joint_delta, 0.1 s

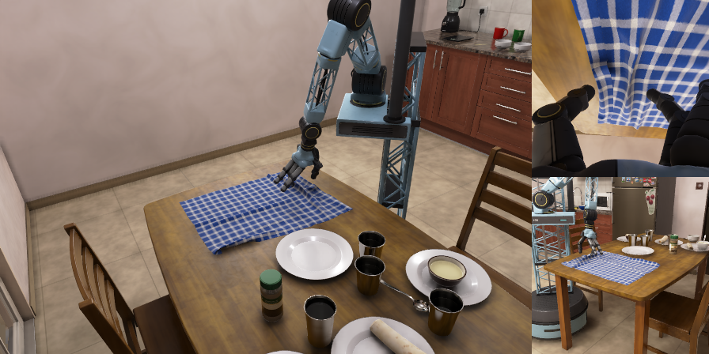R joints -81 42 -23 139 40 7 -22, 303 307 59, 13 -15 -98, 70 71 -1, 90, tips 0 -57 176, 30 124 157, 0 57 178, -30 123 158. Torso joints 540. Camera 0 1835 968, 26 -83 -50, -96 -27 -5

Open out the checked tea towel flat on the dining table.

R491503486487495516504487t500504500i500500501m500489500r500502498
